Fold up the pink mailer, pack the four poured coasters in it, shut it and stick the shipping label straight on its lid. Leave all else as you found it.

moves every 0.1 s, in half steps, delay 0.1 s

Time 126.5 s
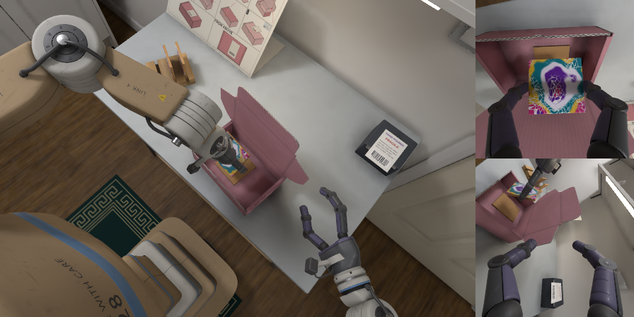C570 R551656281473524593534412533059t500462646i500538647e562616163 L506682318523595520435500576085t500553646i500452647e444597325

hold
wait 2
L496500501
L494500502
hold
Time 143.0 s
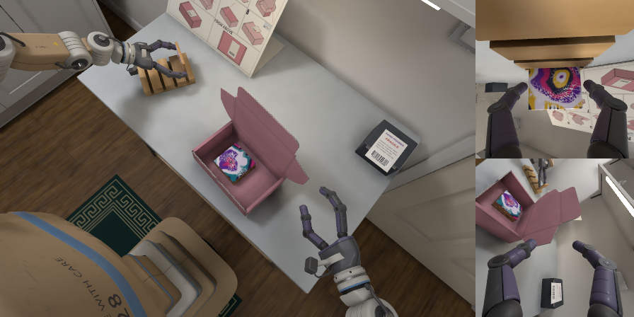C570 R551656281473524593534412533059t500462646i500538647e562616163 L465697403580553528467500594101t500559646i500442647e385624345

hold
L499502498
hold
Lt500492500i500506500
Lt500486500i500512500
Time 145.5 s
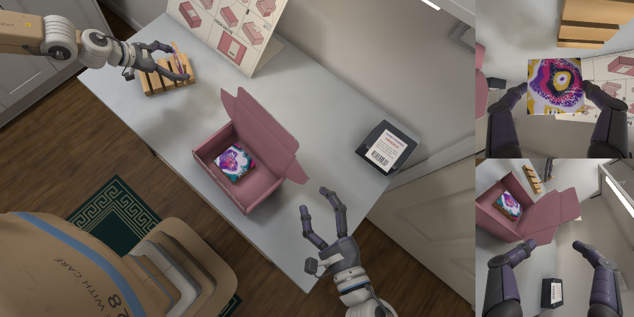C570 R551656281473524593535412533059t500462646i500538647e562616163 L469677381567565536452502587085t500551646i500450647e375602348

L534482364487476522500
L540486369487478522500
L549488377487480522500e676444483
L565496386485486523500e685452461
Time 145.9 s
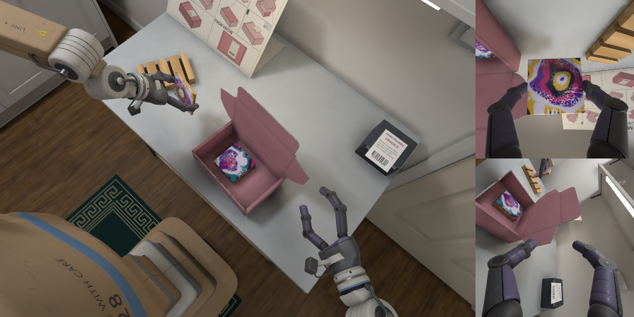C570 R551656281473524593534412533059t500462646i500538647e562616163 L476674354551577539438501578085t500551646i500450647e401593348

L581506394483492525500e667470444
L588514396481498524500e645488434
L590516399479500523500
L589530405479500523500
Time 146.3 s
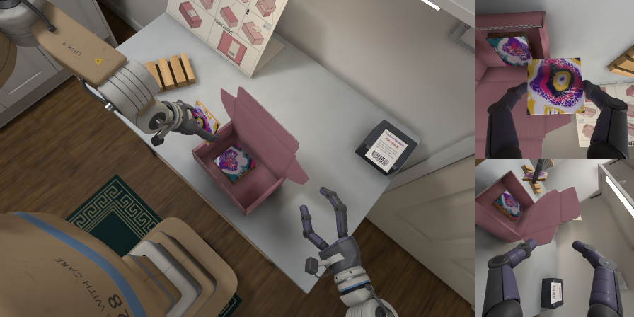C570 R551656281473524593535412533059t500462646i500538647e562616163 L492676332535588531434500575085t500551646i500450647e431590335

L583542414479500523500
L553532447
L517512480495500504500
hold
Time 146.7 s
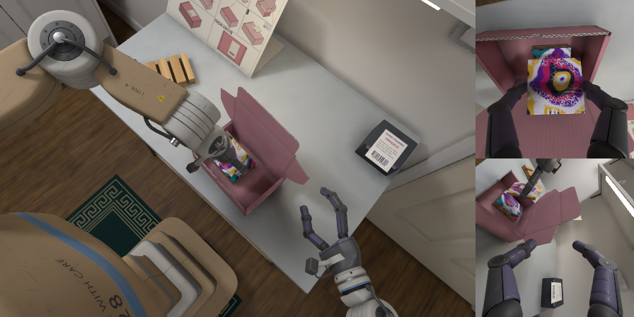C570 R551656280473524593535412533059t500462646i500538647e562616163 L506682317523595521434499575085t500551646i500450647e445595323

L495500504
L497506502500500497500
L500532500
L502560499
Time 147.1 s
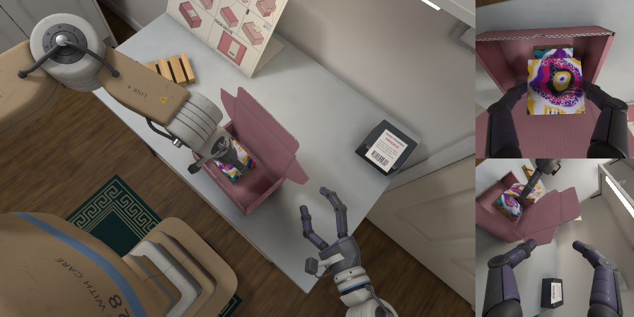C570 R551656280473524593535412533059t500462646i500538647e562616163 L506683318524595520434500575085t500551646i500450647e445597323

L506564501
L509552506
L509542508
L509536508
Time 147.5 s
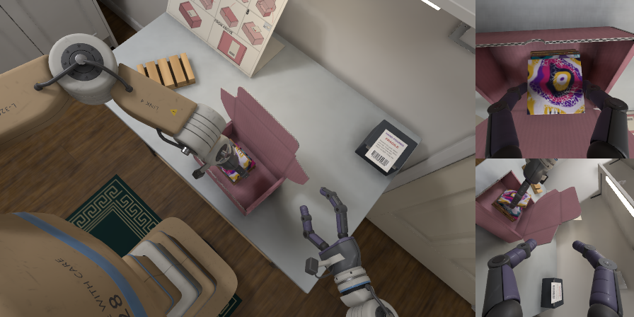C570 R551656280473524593535412533059t500462646i500538647e562616163 L508696319523595520434500575085t500551646i500450647e447605321

L506534508
L502530506
L500520503
hold
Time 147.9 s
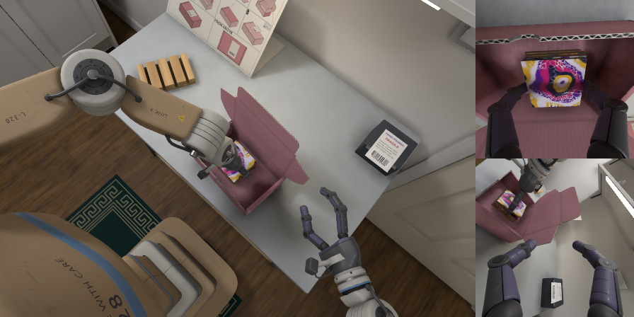C570 R551656280473524593535412533059t500462646i500538647e562616163 L510702320523595520434500575085t500551646i500450647e448609319

hold
hold
hold
hold
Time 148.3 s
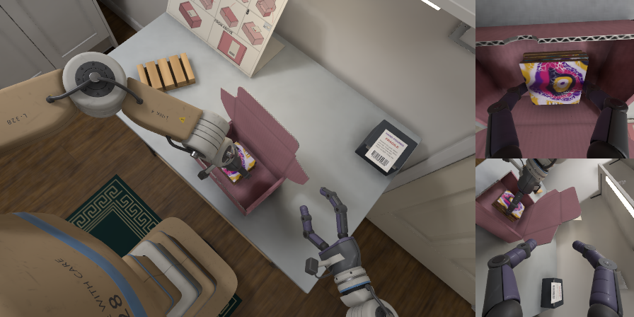C570 R551656280473524593535412533059t500462646i500538647e562616163 L510702320524595520434500575085t500551646i500450647e448609319

L494500502
hold
hold
hold
R498498531500488507500 Lt500492500i500512500
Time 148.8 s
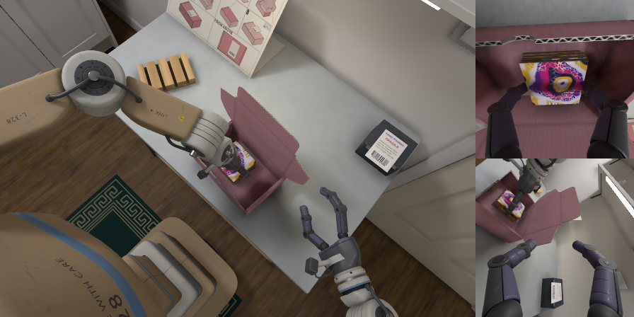C570 R551656280473524593535412533059t500462646i500538647e562616163 L509702320524595520434500575085t500551646i500450647e448609320

R497496564498478514500 L496500501t500498500i500503500
R499494580497472517500 Lt500502500i500498500
R495494578498474514500 L496504501t500504500i500496500
R473496575499484508500 L496516495503500498500t500507500i500494500e502500493
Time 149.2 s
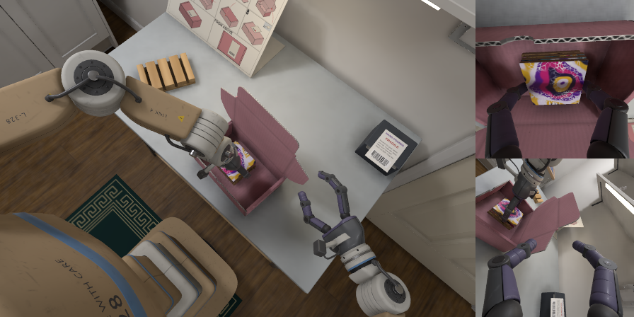C570 R551655293457521588537416539059t500462646i500538647e564619182 L509702321524595520434500575088t500553646i500448647e448609320

R453500571 L495528494504500495500t500511500i500488500
R449504562505502494500 L496532495504500495500t500508500i500491500
R455508550509504486500 L494532499
R472508530519504471500 L497520500
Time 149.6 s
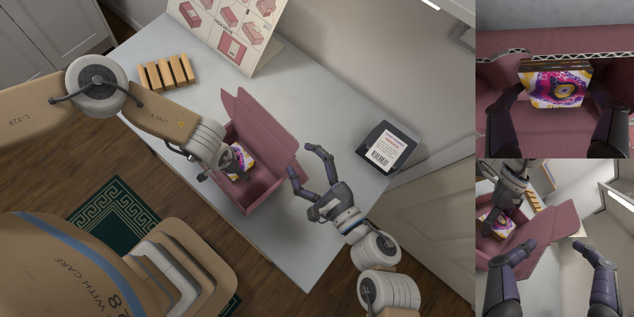C570 R541655308453520586534414538059t500462646i500538647e561621194 L509707320526594522434500575109t500563646i500438647e448612319

R487510509525504459500
R494510495526500454500e504498495
R491508487526496451500e506492491 Lt500499500
R489508485525494452500
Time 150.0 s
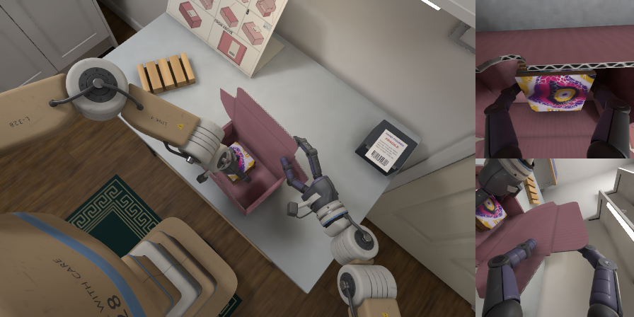C570 R540657309459518589509403523059t500462646i500538647e562622193 L509707320527594522434501575110t500564646i500438647e448612319

R488510484522492452500 Lt500498501
R490518483522492449500
R491526484522492449500 Lt500498501
R493542488519492454500t500497500
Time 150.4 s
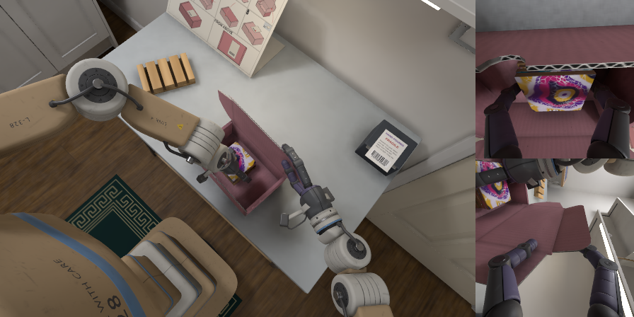C570 R537659305459516590471404504059t500466646i500542647e562622191 L509707320526594523434500575110t500564646i500437646e448612319

R496554491512494466500i500495500
R498562497504498485500t500492501i500492500 Lt500497500
R500566503496502505500t500503500i500490500 Lt500497501
R503560508487506522500t500515498i500477499
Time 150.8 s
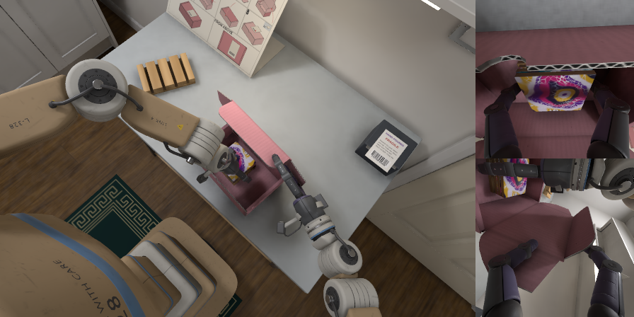C570 R537667304459516590459409498073t500461646i500550646e559628193 L509707320526594523434500575110t500564646i500437646e448612319

R504550509482506530500t500525494i500463494
R503532508487506522500t500525492i500455490
R498516501493502508500t500486502i500493500 Lt500496501
R490480497501500492500i500509502e512476496
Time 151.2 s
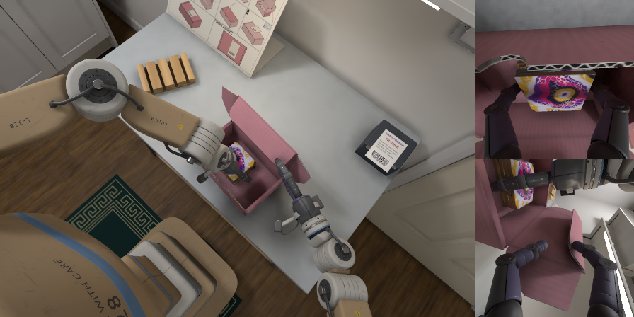C570 R537675306459517590474404507017t500485641i500518642e557632195 L509707320526594523434500575110t500564646i500437646e448612319

R480448493509496481500i500522505e522456489
R476436491511496477500 Li500501501
R476432491511496477500i500505500 L496506498
R485430496 L491476494
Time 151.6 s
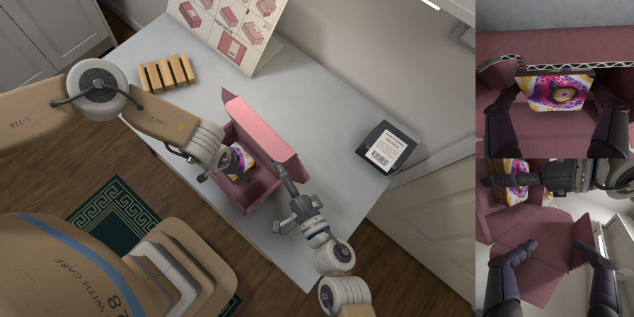C570 R533663304460517590460409499060t500462646i500539647e561623191 L509707320526594523434500575110t500563646i500437647e448612319

R498436497500498500500 L485440489500502500500
R515446484495500511500 L474414492501508494500t500501500
R534462465492502516500i500499500 L463410497503516488500t500502499i500500499e454430556
R551480441495502514500 L448414511505528479500e421430575
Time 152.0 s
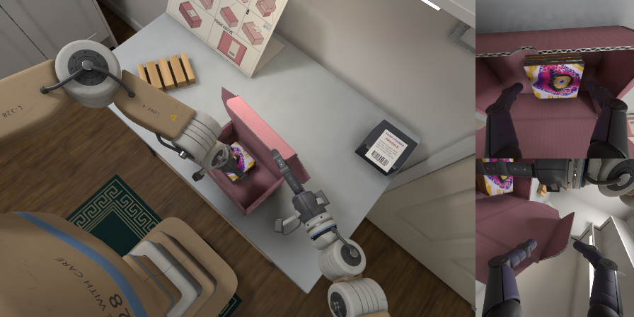C570 R537652301460517590464407502061t500462646i500539647e564616185 L505692319532592522439502579107t500562647i500438647e442601327

R559494422498500504500 L435424526505538474500
R554506428500498490500 L426442552504544472500t500501500
R537514453502496476500 L427464576504544472500
R525522479502492462500 L427476590505542469500
